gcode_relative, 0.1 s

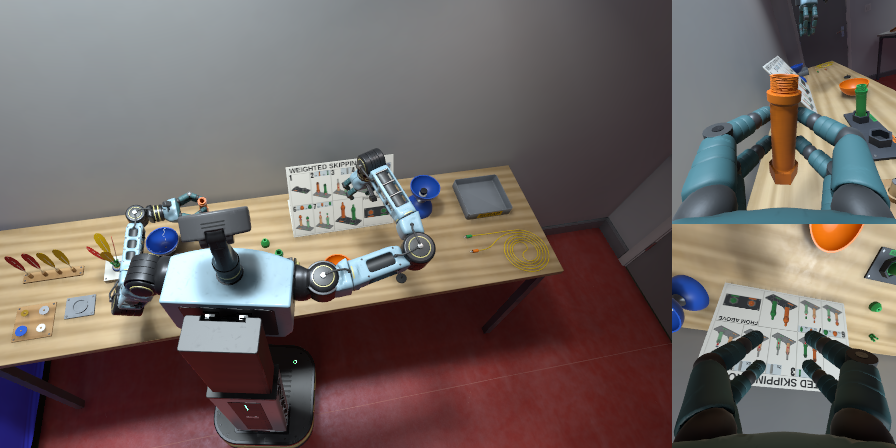R 492 -345 322, 24 10 -97, -39 92 0, 42, tips 19 -29 131, 19 29 131, -19 29 131, -19 -29 131. L 468 209 223, 33 -94 -9, -90 -29 -32, 20, tips 19 18 130, 19 -18 131, -19 -18 131, -19 18 131. Base. Camera -445 -237 1541, 55 -2 -84, 2 -100 4

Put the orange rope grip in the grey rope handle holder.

T1 G91 G1 X0.0 Y0.0 Z0.0 A0.0 B0.0 C0.0 S41.7
T2 G91 G1 X-0.3 Y0.8 Z-10.8 A-2.2 B2.4 C5.0 S4.9
